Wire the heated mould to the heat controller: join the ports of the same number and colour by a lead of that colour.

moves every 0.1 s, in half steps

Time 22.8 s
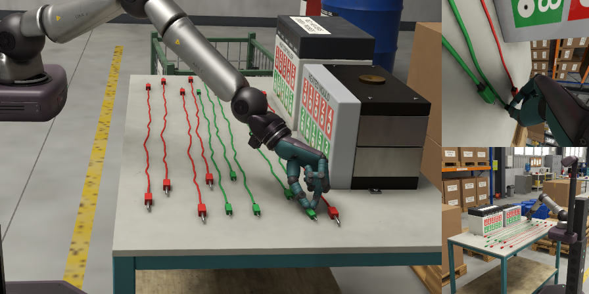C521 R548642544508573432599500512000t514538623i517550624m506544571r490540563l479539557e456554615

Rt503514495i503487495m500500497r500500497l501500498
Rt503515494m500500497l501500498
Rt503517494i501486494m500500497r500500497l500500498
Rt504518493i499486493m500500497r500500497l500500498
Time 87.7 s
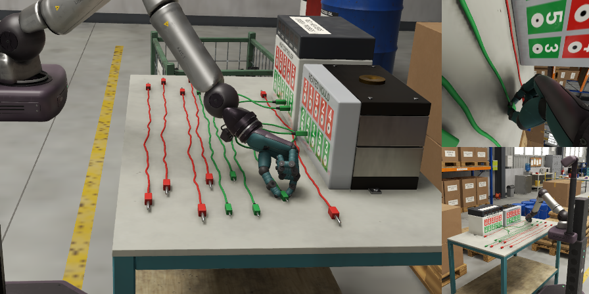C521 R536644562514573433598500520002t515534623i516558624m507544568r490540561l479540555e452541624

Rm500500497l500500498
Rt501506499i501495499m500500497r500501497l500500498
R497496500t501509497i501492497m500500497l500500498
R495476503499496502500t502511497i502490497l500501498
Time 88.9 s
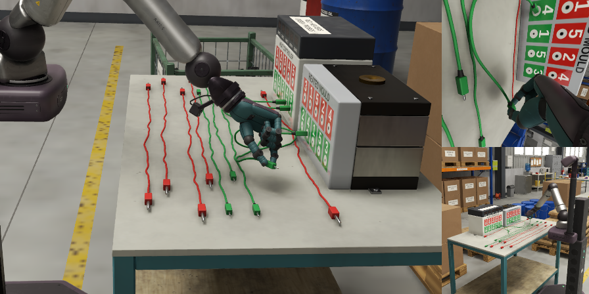C521 R528630571528569433584516552001t515535623i516557624m507545563r490543556l478542551e433526610

R473470535485460527500t502515495i503486494
R478474536488458527500
R482476537489458525500t502513496i502487495e446512431
R487480541491456524500t501515495i501486494e456520434
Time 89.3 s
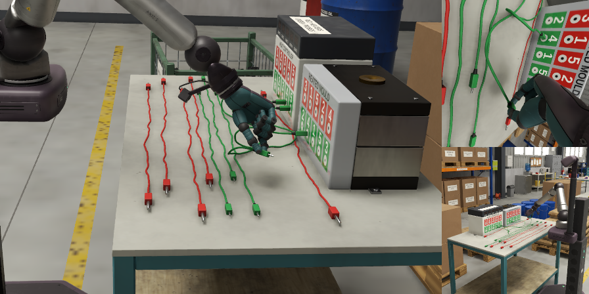C521 R524626577534568435564534569001t515535623i517557624m507545563r490543556l478542551e422525598

R491484545493454520500t502516495i501485494
R499490548496452515500t501510497i501490497
R506494549501452508500t502512496i502489496
R514502551503452503500t502514495i502486494
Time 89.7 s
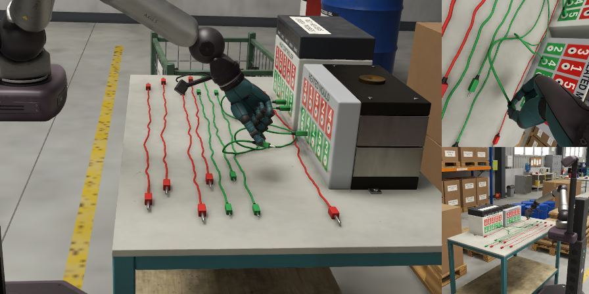C521 R525624586545570444540541582001t515536623i516557625m507545563r490543556l478542551e417531588

R522508552507452498500t502516494i503484493
R529512550508450494500
R535516548509450492500t502517494i503484493
R545520540508452491500
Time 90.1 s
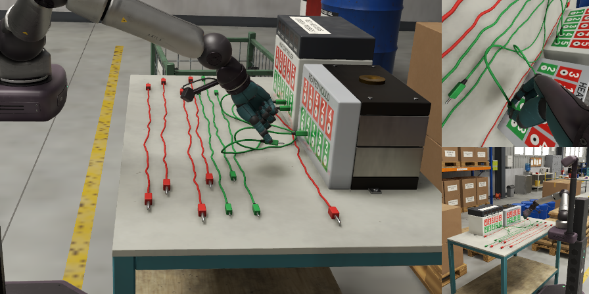C521 R530627595560570462516536592000t515536623i517557624m507545563r490543556l478542551e417544577

R554522538508454491500
R562524526505462491500t502515495i502486495
R567524514502470494500t502509497i501491497
R566524506500476497500t502506499i501494499
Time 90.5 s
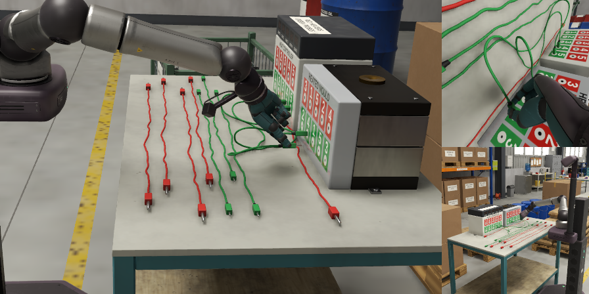C521 R541631599569569478497533594001t515536623i516558625m507545563r490543556l478542551e423560573

R558520502498482499500i501493498
R538512501
R518506500t501508498i501492498
hold
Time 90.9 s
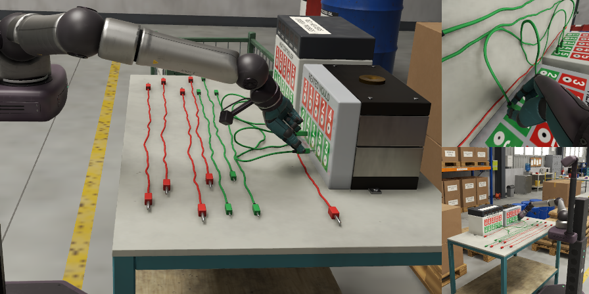C521 R548633599571568482491534594001t516535624i516558625m507545563r490543556l478542551e431568575

hold
R499498502
R499498502499500502500
hold
hold
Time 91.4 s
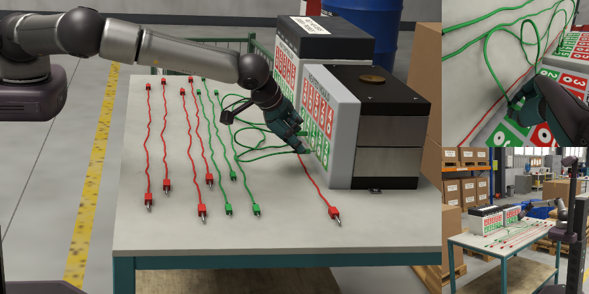C521 R548633599570569482491534594001t516535624i516558625m507545563r490543556l478542551e431568576

hold
R500496503500498506500
R505496504498496512500
R509496505
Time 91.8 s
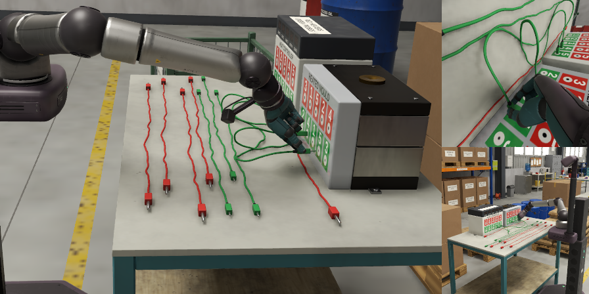C521 R548633599569571482489534594001t516535624i516558625m507545563r490543556l478542551e433568577

R512496505499498507500
R512496502
R512498502
R512498502
